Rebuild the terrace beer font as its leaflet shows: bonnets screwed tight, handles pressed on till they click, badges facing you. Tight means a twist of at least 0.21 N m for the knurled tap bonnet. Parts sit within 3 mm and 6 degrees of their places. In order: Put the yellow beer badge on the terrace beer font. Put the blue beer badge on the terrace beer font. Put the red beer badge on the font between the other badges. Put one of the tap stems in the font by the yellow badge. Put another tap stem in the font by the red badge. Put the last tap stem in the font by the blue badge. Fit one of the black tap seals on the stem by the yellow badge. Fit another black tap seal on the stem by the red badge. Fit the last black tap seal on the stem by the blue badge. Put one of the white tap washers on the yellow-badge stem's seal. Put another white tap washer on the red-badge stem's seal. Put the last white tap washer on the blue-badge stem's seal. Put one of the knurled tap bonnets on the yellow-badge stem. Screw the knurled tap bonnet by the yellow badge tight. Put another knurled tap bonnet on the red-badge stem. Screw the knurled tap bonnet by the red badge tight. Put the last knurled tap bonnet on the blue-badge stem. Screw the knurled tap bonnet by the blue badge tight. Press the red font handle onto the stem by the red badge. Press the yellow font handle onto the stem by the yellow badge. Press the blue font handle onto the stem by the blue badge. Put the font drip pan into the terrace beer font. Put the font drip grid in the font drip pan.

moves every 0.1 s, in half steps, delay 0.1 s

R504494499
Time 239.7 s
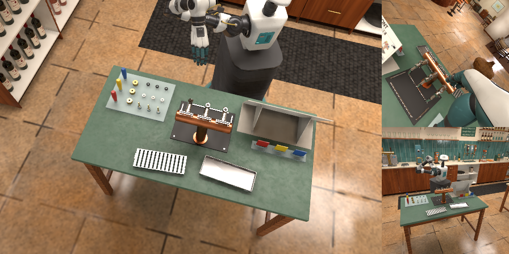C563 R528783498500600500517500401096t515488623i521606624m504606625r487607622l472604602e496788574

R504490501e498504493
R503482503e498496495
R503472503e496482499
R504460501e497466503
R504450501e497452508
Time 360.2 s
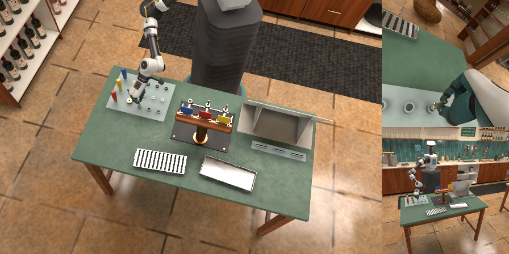C563 R450865481496600495438493422000t515536623i516554624m507544564r490541557l479541552e463797582

R553418476502484501500
R565412470502482501500r500502499
R570416469502482501500
R572418468503480499500
R572418468503480499500
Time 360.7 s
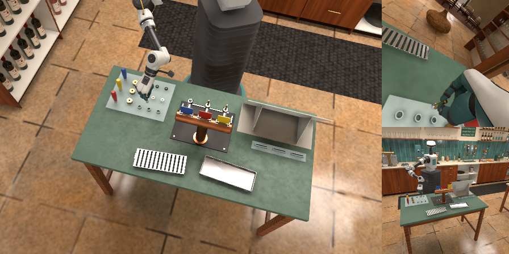C563 R466844473496600495451494413000t515536623i516554624m507545563r490543556l478542551e457782574

R574418470502480501500
R575420473502478501500
R577420474500476500500
R580420477500476500500
R583424480498476499500
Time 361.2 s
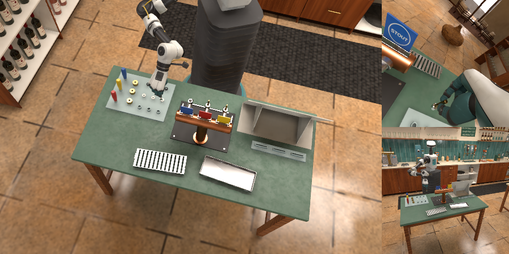C563 R485823466497600496470495405000t515536623i516554624m507545563r490543556l478542551e466795566

R587430481498476499500
R593438483498476499500
R598448487498474499500
R599468490500474500500
R589490493500478500500
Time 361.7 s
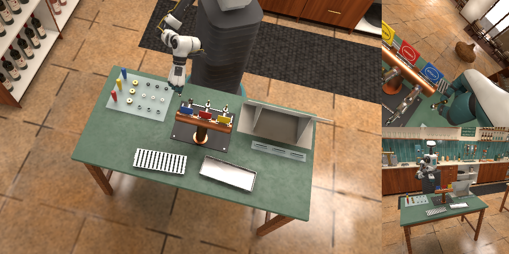C563 R509809462499600494492494401000t515536623i516554624m507545563r490543556l478542551e491812550

R563514494500484500500
R532530498500488500500
R510534501
R503526503
R501512503
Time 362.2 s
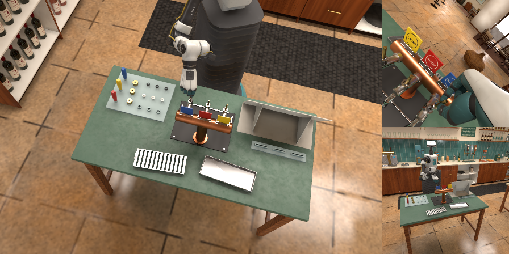C563 R518816461500600494501494400000t515536623i516554624m507545563r490543556l478542551e501818550

hold
hold
hold
hold
R501498503496500499500
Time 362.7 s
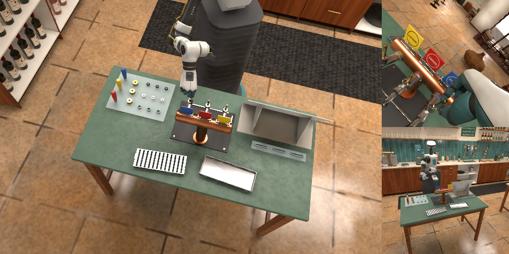C563 R518817461500600494501494400000t515536623i516554624m507545563r490543556l478542551e501818550

R503500503494500498500
R503504503
R501506503
R502508501
R502508501
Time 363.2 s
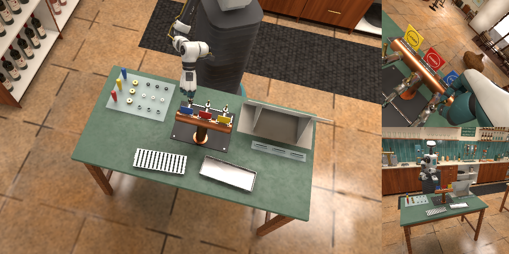C563 R518819461501600492501492400000t515536623i516554624m507545563r490543556l478542551e500819552

R503508503
R503508503
R504508501
R502508501
R501506503t502509497
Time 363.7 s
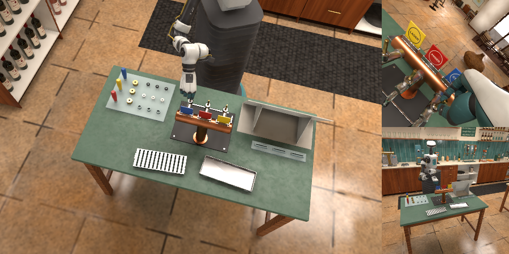C563 R518822461501600492501492400000t515536623i516554624m507545563r490543556l478542551e500820554

hold
hold
hold
Rt501506498i501495498
Rt500501500i500499500
